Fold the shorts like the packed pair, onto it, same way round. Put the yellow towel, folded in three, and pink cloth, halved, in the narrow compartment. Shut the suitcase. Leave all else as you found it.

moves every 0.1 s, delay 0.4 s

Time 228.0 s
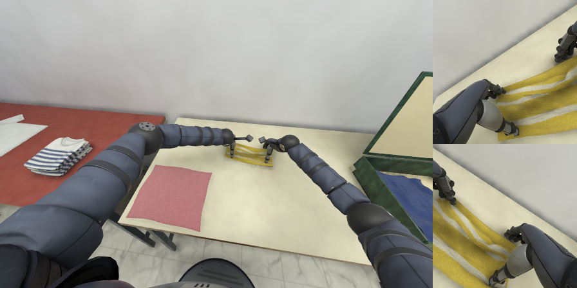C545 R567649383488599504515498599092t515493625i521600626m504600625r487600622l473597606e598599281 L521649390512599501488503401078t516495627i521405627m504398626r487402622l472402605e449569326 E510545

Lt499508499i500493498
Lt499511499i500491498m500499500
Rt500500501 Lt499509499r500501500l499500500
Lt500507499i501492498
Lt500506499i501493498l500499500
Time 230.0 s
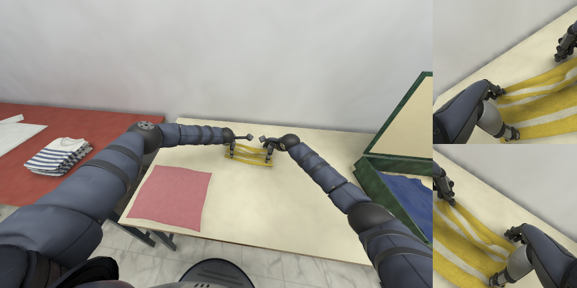C545 R567648382488599503515498599092t515493624i521600626m504600625r487600622l473597606e599598281 L521648390512599501489502401085t515503625i520406627m504400625r487405622l472404607e448568326 E510545

R504482498502493498500t500501500r500497500 L495482501502507501500i500498499
R507480498502492498500t500508501i500496500m500496500r500495500l499500500 L494480500502507501500t500496500i500499498m500504500r500504500l500502501
R508478498502492499500t500505500m500495500r500496500l500501500 L492478501503507501500t500499500i500495499m500501500e486482501
R509478497502493499500t500506500i500498500m500498500r500496500l500499500 L491478502503507501500t500493501i500498499m500502500l500501501e485482500
R509479497502493498500t500498499i500499500m500498500r500499500 L490479502502507501500t500497500i500502499m500503500r500503500l500503501
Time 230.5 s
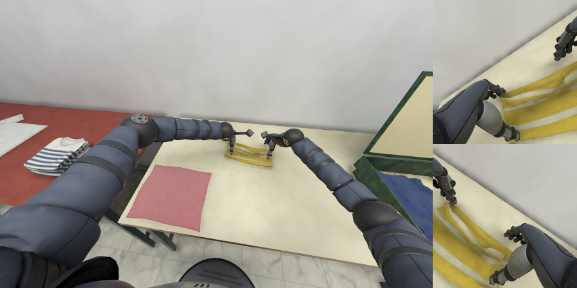C545 R568640382489599505511496599088t515495625i521598626m504599625r487599622l473595607e601596281 L521640390512599502484504401086t515504625i521404627m504402625r487402622l472402606e446563327 E510545

R509481497502493498500t500501500i500499500r500496500l500497501 L490481501502507501500i500508499m500505500r500504500l500503501
R507483498502493498500t500507500i500495500m500496500 L492483502503507501500t500499499i500506499r500504500l500503501
R506486498502493498500t500504500i500496500m500495500 L494486502503507501500t500498499i501501499
R503492499502495499500t500501500i499500500m500499500e507493498 L497492500501505501500t500499500i501500500
R502497499t500508500i500496500m500497500e504496499 L498497500t500493500i500504500m500503500
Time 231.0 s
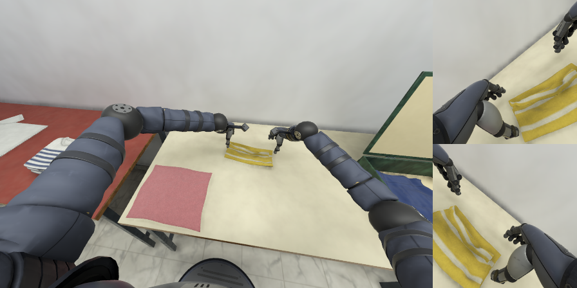C545 R572628381492599507497492600078t515501625i521595626m504595625r487593622l472593607e607592279 L516628391510599505471508405078t515498625i521403627m504406625r488406622l472406607e438555327 E510545

Rt500499500i500499500m500499500l500499501 Lt500499500i500503500m500501500
Lt500501500
Rl501500500
Rl500501500
R499501500500501500500i500501500r500497500l500499500 L501501499t500498500i500501500r500502500l500502501
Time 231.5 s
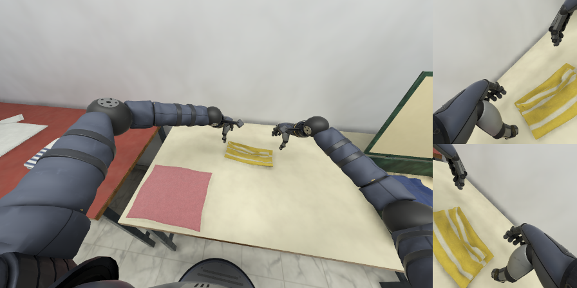C545 R575622381494599510487489599070t515506625i521591626m504591625r487590622l472591608e611588278 L513622391509599507462510408070t515495625i521409625m504411625r488410622l472408608e433552327 E510545

R498503499500502501500t500506500i500498500m500498500 L502503499t500492500i500504500m500502500
R496506497500503501500t500504500i500496500m500495500r500495500l500497500 L503505498t500496500i500504500m500504500r500504500l500504501
R495507496500503501500t500504500r500497500 L503506497t500496500m500503500
R494508496499503501500t500503500i500496500m500495500r500496500l500496500 L504507497500499499500t500500499r500501500
R493508496500503501500i500496500r500497500 L505508497t500497500i500502500r500503500l500502500
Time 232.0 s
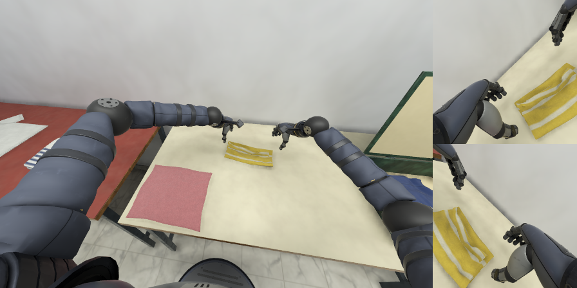C545 R575622381494599510488489599070t515504625i521590626m504589625r487590622l473590609e611588278 L514623391509599507462510408069t515495625i521411625m504411625r488410622l472409608e433552327 E510545

R493508496500503501500t500504500i500496500m500496500r500495500l500496500 L505509497t500491500i500505500m500503500r500505500l500504500
R493509495500504501500t500504500i500496500m500497500 L505510496499500500500t500498500m499505500
R493510495500504502500i500499500m500499500r500496500l499496500 L506510496t500496500m500502500r500505500l500504500
R493511494500503501500t499500500i500499500m500499500r500498500 L506510496t500501500m500501500r500502500l500501500
R493511494500503501500t500504500i500495500m500495500r500496500l500496500 L505510496500499499500t500498500i500504500m500505500r500504500l500504500e507504501
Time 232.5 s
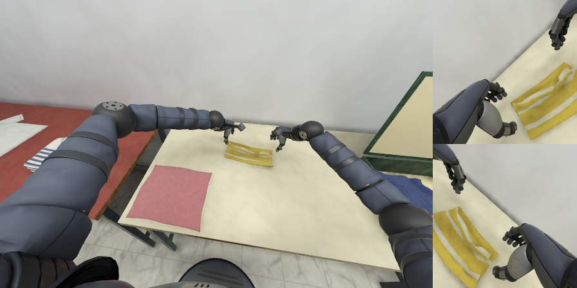C545 R572626379492599510493489599059t515510625i521584626m504583625r488584622l473585609e610591277 L516626390510599507463511408060t515489624i521415625m505414625r488414622l472413609e435554327 E510545

R492510495500503501500t500504500l500497500 L505510496t500498500
R492511495499503501500t500505500i500495500m500495500r500495500l500495500 L506510495t500496500i500505500m500505500r500505500l500504500
R492511495499503501500t500505500i500495500m500496500 L505512495499500500500t500499500i500501500m500501500l500503500
R493511496500503501500t500504500i500494500m500495500r500495500l500496500 L505511497499499500500t500494500i500503500m500501500r500504500l500504500
R494511496500504501500t500505500m500496500l500497500 L504511497t500497500i500504500m500505500
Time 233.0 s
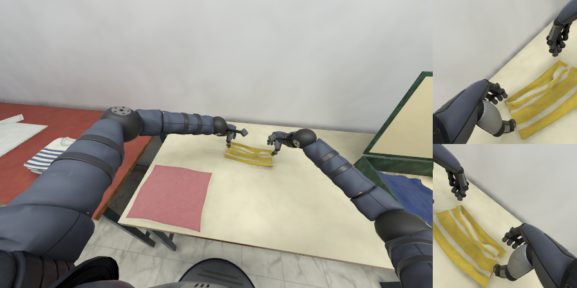C545 R568632376491599511500489599051t515514625i521580626m504579625r488578622l472580609e609595275 L519632388510599506463510408050t515485624i521420625m504419625r488420622l472419609e438558327 E510545

R495510496500504501500t500505500i500495500m500495500r500495500l500496500 L504511497t500496500m500502500r500504500l500504500
R496510497500503501500t500502500i500498500m500499500r500497500 L503510497499500499500t500499500i500502500m500501500r500502500l500501500
R496510498500503501500t500506499i500495499m500498500r500496500l500495500 L503509498t500496500i500505500m500505500r500504500l500504500
R498510498500503501500t500502500i500497500r500498500l500498500 L501510499m500505500
R499510499500503501500t500504499i500497500r500498500l500498500 L501510499500499500500m500505500
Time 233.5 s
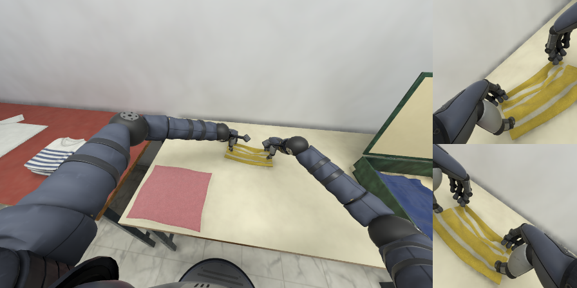C545 R565638374489599511506490599037t515520625i521572626m504572625r488572622l472574609e607599273 L521638386510599506464509407041t515480624i521425625m504423625r488426622l472424609e441562327 E510545

R500509500t500511497i500494498m500497499 L500509500t500496499i500502499m500501499
R499509500t500501500i500499500m499500500 L500509500t500499500i500501500m500501500
R500510499t500505499i500497499m500498499 L500509500t500496499i500502500m500501500
R500509499t499496502i500503501m500500501 L500508500t500492498i500504499m500502499
R500507500t500501500i500499500m500499500r500497500l500497500 L500507500t500501500i500499500m500501500
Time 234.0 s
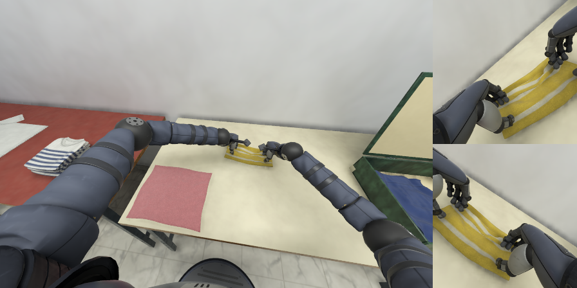C545 R563644372488599511512490599026t515526624i521566625m504568625r488567622l472569609e605603272 L523644385511599505465508407030t515476624i521432625m504430625r488431622l472429609e442566326 E510545

R500505501t500501500r500495500l500495500 L501505500t499506501i500496500m500498500r500498500l500498500e503500500
R500503501499500501500t500500499i500501500r500498500l500498500 L501503501i500495501
R500501502t500494500i500505500m500503500r500505500l500505500 L500501502499500500500t500507501i500495501m500496501r500497500l500497500
R501500503499500500500t500491501i500507500r500508500l500508500 L500501502t500507501
R500500503t499489501i500507500m500505500r500509500l500509500 L500501502499500501500t500509501i500496500m500496501r500496500l500496500
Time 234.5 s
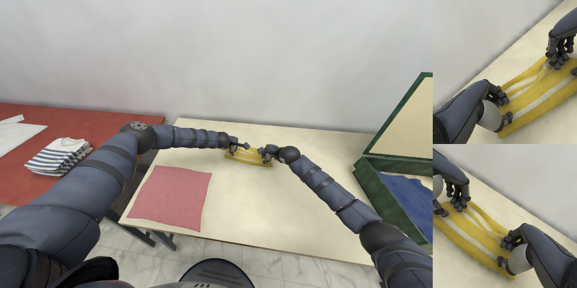C545 R563649372488599511513490599020t515531624i521564625m504567625r488566622l472568609e604604271 L523649385511599505465509407020t516469623i521435625m504433624r488431622l472429609e443569326 E510545

R500500503499500500500t499491501l500505500 L501501502t500509501m500497500r500497500
R500501503498500500500t499490501i500505501m500505501r500505500l500505500 L501501502t500510500i500497499m500496499r500496500l500496500
R501501503t500492500m500504500 L501502502t499509500i500498500
R501501502t500490500i500505500m500505500r500504500l500504500 L501502502499500500500t499509500i500496500m500497500r500497500l500497500
R501501502t500492500l500503500
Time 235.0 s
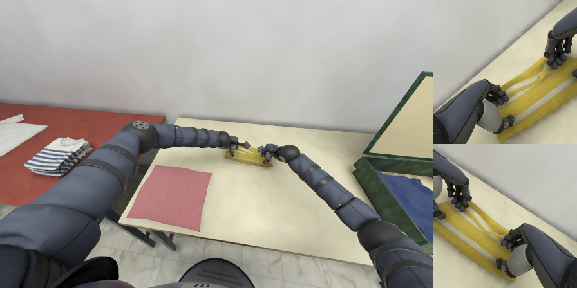C545 R563649373487599510513492599030t515525624i521570625m504570625r488570622l472572609e603604272 L523649386511599504465507407034t515477624i521428626m504428626r488428622l472426609e445568326 E510545

R500501503499500500500t500491500i500504500m500504500r500504500l500504500 L500502502t500508500i500496500m500497501r500496500l500496500
R500501503i500503500r500503500l500503500 L501502502m500497500
R500501503t499493500i500504500m500504500r500505500l500504500 L501502502t500507499i500497500m500496500r500496500l500496500
R500501503l500503500 L500502502499500500500
R500501503t499494500i500505500m500505500r500505500l500503500 L500501502t500506500i500496500m500496500r500497500l500497500
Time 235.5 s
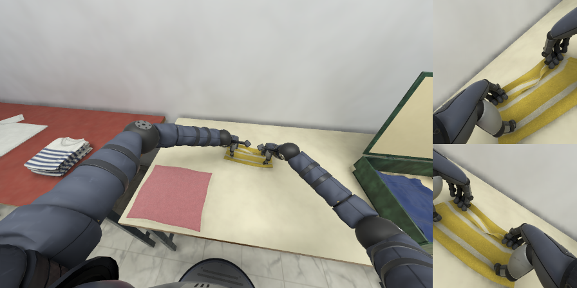C545 R563649375487599508513494599047t515514624i521576625m504577625r488577622l472579609e602603274 L524649387511599502465506406048t515487624i521423625m504423625r488423622l472421610e447568326 E510545

R501501503t500495500l500503500 L501501502t500504500
R501501502500500500500t500494500i500505500m500505500r500504500l501503500 L501501502t500504500i500495500m500496500r500496500l501497500
R501501502i500503500m500503500 L501501502i500497500
R501501502500500500500 L501501502500500501500t500502500
R500501502l500501500 Lt500500501
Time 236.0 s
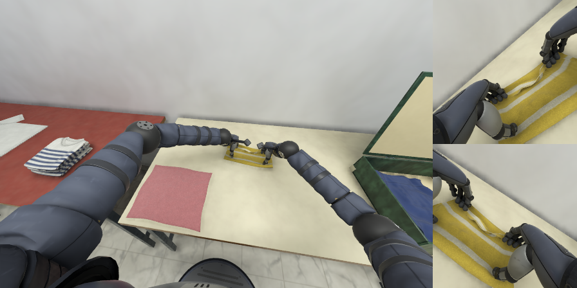C545 R563649376487599507513495599060t515507624i521582625m504582625r488583622l472584609e601603276 L524649388510599501465505406059t515493624i521419625m504419625r488418622l472415610e448569326 E510545

R500501501500500500500t500506500i500497500m500498500r500494500l499495500e502497502 Lt500499501
Rt500514500i500494500m500497500 Lr500501500
Rt501521499i500490499m500495499 Lt500493500i500503500m500501500r500506500l500506500
Rm500495499r500496500l500497500 Lt501486500i500506500m500503500
Ri500493500m500493500r500494500l500494500 Lt501479498i500509499m500505499
